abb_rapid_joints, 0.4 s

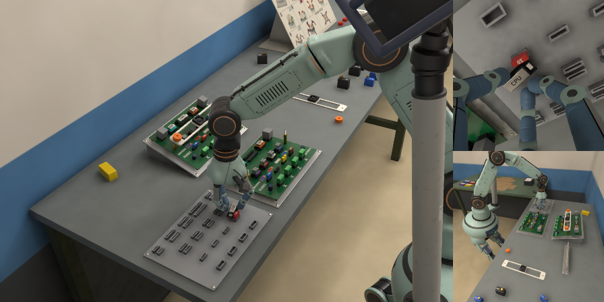R joints -43 19 98 -8 53 0, 354 343 30, 1 5 -100, 69 73 4, 16, tips 0 -32 147, 7 4 146, -7 3 146. Torso joints 154. Base. Camera -335 869 820, 64 -50 -59, -64 -76 -6
MoveAbsJ [-43.2,19.0,97.8,-7.7,53.0,0.4], vmax, fine, tool0;
g_MoveTo 15.8;
Set_thumb [0.0,-32.4,146.9];
Set_index [7.0,3.7,146.3];
Set_middle [-6.8,3.1,145.9];
Set_torso [153.9];
Set_base [0.0,0.0,0.0];

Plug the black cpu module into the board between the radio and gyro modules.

MoveAbsJ [-43.1,19.6,98.2,-7.8,51.9,0.5], vmax, fine, tool0;
g_MoveTo 13.4;
Set_thumb [0.0,-32.3,146.9];
Set_index [5.7,3.7,146.1];
Set_middle [-5.5,3.1,145.7];
Set_base [-0.1,-0.1,0.0];
